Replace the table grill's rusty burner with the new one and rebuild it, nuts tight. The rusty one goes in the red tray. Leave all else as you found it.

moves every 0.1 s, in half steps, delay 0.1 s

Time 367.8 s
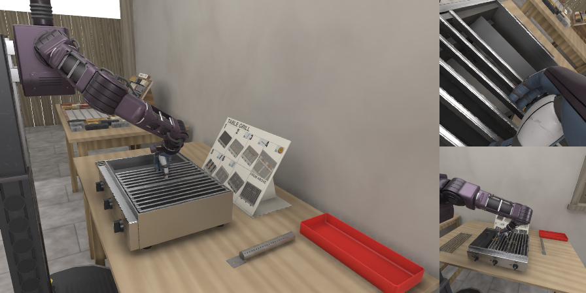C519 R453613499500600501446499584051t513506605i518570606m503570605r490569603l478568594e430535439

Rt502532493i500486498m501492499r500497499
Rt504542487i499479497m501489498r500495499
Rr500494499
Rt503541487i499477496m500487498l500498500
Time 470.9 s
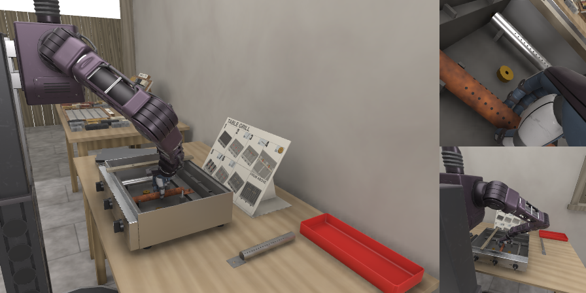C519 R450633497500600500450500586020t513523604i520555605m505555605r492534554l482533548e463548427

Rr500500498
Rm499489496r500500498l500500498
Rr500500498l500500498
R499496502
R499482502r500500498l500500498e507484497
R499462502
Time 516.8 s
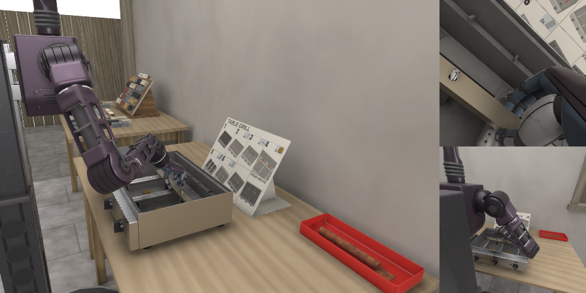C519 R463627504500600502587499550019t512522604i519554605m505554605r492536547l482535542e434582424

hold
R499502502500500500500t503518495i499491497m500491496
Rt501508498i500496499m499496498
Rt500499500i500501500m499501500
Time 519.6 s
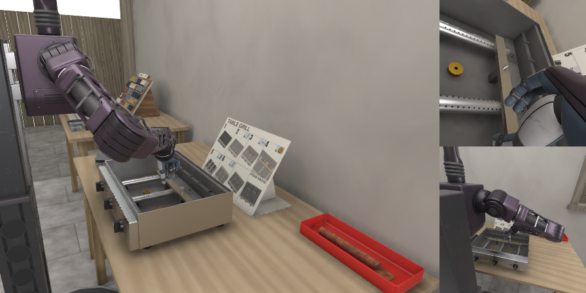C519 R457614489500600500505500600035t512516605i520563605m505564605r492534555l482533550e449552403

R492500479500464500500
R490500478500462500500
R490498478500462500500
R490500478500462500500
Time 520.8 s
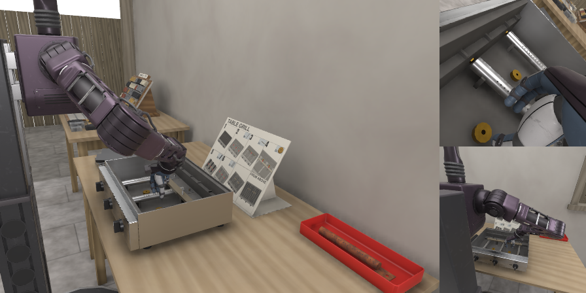C519 R453622478500600501447499585035t512516605i520563605m505564605r492534555l482533550e452548403

hold
R502540501
R503578502
R501580503
R499558502e499528521
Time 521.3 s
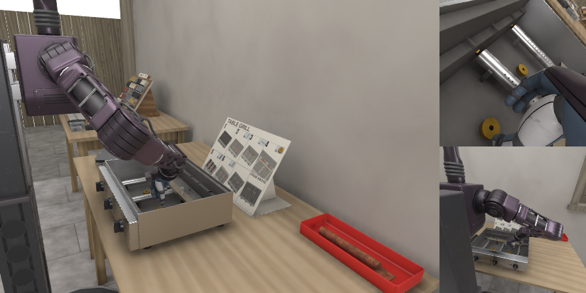C519 R453630478500600501447499585035t512516605i520563605m505564605r492534555l482533550e451553405

R499530502498500499500
hold
R499500502
Rt500506500i500495500m500494500
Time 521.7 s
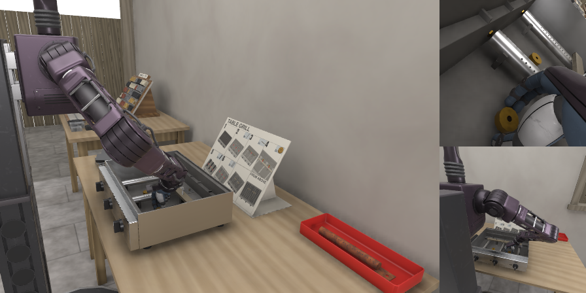C519 R454638478500600500447500585035t513516605i520563605m505564605r492534556l482533550e451557408

Ri500489500m500489500
Rt500506500
Rt500505500i500495500m500495500
Rt500502500i500499500m500500499
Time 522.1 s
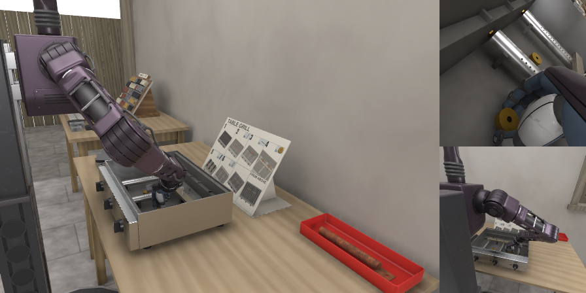C519 R454638478500600500447500585022t513520605i520555606m505555605r492534556l482533550e451557408

Rt501508498i500497499m500498499r500500499l500500499
Rt501513496i499494498m500495498r500500497l500500498
Rt501516496i499493498m500494498
Rt501514496i499492498l501500498
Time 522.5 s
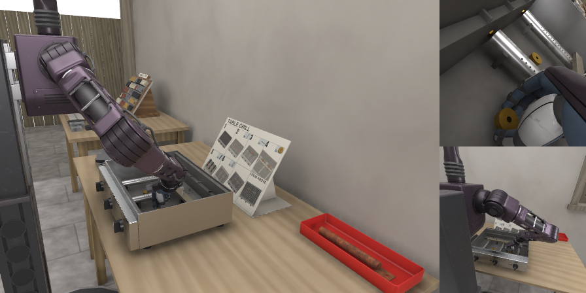C519 R454638478500600500447500585020t513522604i520554605m505554605r492534554l482533549e451557408

Rt502515496i499491497m499493498r500500498l501500498
Rr500500498
Rr500500498l500500498
hold
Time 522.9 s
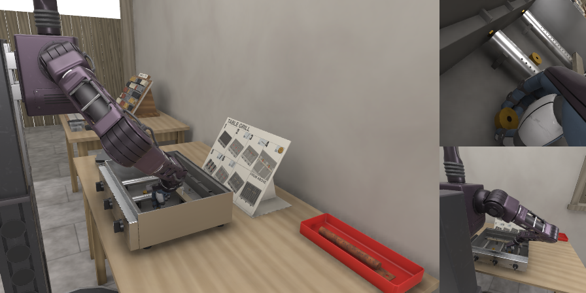C519 R454638478500600500447500585018t512522604i520554605m505553605r492534552l483533547e451557408

Rr500500498l500500498
R499480502500498500500
R499444502500494500500
R501414503500490500500r500501498l500501498
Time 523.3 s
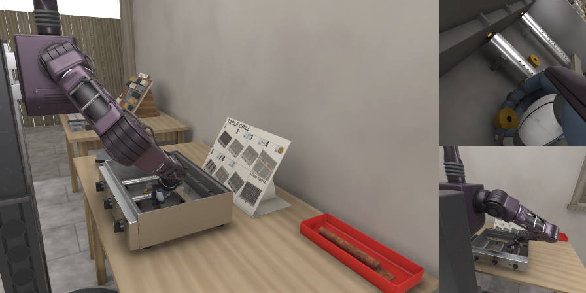C519 R454635478500600500446500584018t512522604i520554605m505553605r492533549l482533545e451556408

R504406505500488500500
R519420512500482500500
R540444523500476500500
R560468537500470500500r499501499l500501500
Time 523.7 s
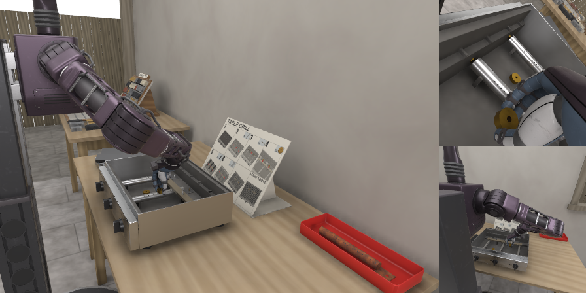C519 R456618479500600500437500578018t512522604i520554605m505553605r492534548l482534543e454548405

R573486545499468502500
R568502542499472502500
R546518528500482500500
R522522514499490497500
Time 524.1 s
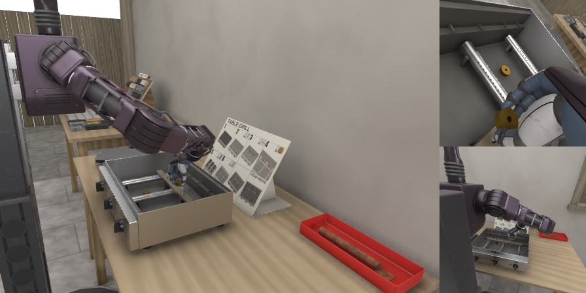C519 R470616487499600500423499564018t512522604i520554605m505553605r491535547l482535543e460552418

R507512504
hold
hold
hold
hold
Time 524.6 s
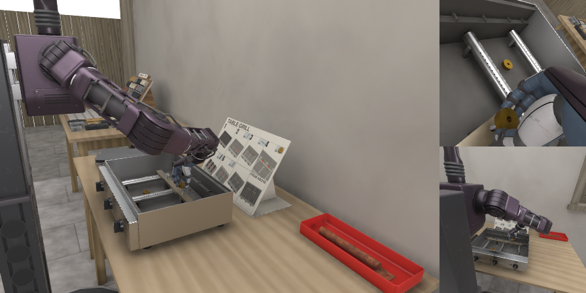C519 R472618488500600500421500561018t512522604i520554605m505553605r491535547l482535543e462554422

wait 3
R499508502501500503500
R499516502
R499516502
R499512502
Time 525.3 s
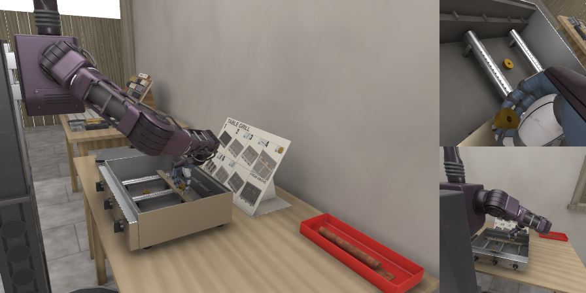C519 R472620488499600500421499562018t512522604i520554605m505553605r491535547l482535543e461555422

R499508502
R499508502
hold
hold
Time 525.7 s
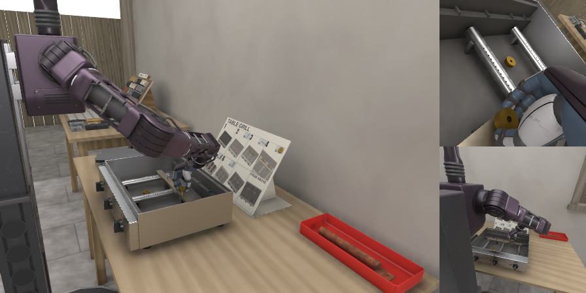C519 R472622488499600500421499561018t512522604i520554605m505553605r491535547l482535543e461556423

hold
R497504501
R497510501503506499500
R498508503501530498500
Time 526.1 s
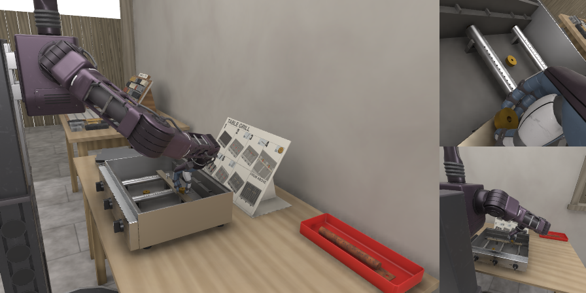C519 R472623488499600500421499562018t512522604i520554605m505553605r491535547l482535543e461557423

R499502502498558499500e486488458
R497502501498574499500i498491497m501495498r500501500
R497502501500574500500t502511497i498493498m501496498
R497500501500548500500t501504499i499498499m500499499
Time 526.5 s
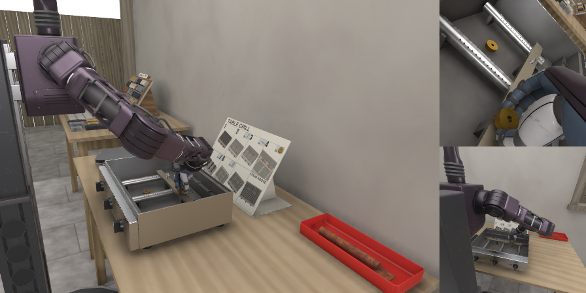C519 R472624488500600500451500587018t512522604i520553605m505553605r491535547l482535543e458555417

R497500501500520500500t501499500i500501500m499501500r500499500
Rt501497500i501503500m499503500
Rt501495500i501505500m500504500
Rt501485500i500516500m500517500r500499502l501498502
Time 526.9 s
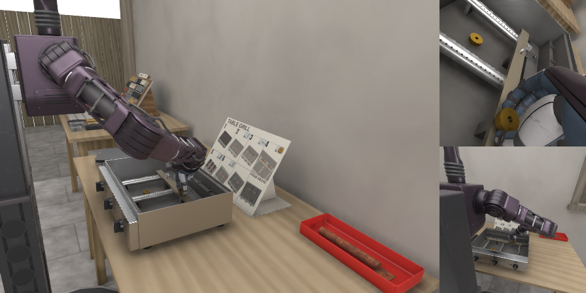C519 R472624488500600500465500594023t512520604i521556605m504555605r491535547l482535543e457554413

Rt501489500i499513500m500514500r500499505l500499502
Rt501493500i499509500m500510500l500499505
Rt500499500l500499504
Rm501501500r500500502l500500503
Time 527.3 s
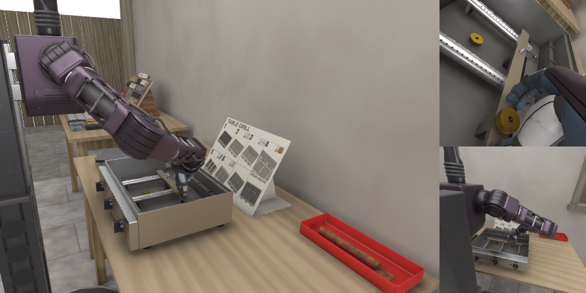C519 R472624488500600500465500594048t513508604i520569605m505569605r491534552l482534547e456554413

R497500505r500500502
R492500516l500500501
R489502526r500500502
R480500521
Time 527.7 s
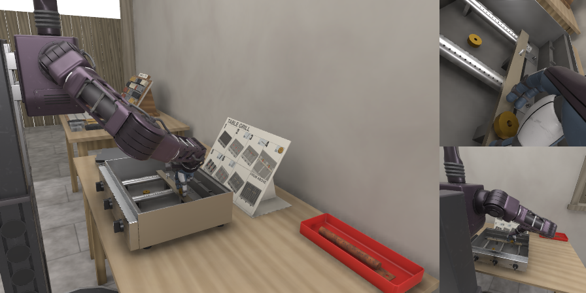C519 R471624490500600500465500594048t512509604i520569605m506570605r491534554l481533549e457555414

R473500514l501500501
R472500515t501504500
R476498523t503507500
R488498530t502509500
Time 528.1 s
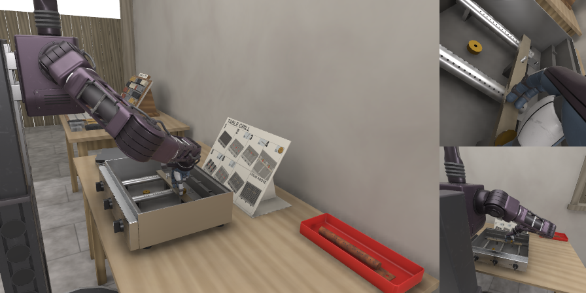C519 R467625493500600500465500594055t512502604i520569605m506570605r491534555l482533550e457556415

R502498534t500511500
R516500527t497511500
R527500517t494509500
R534500502t491504500
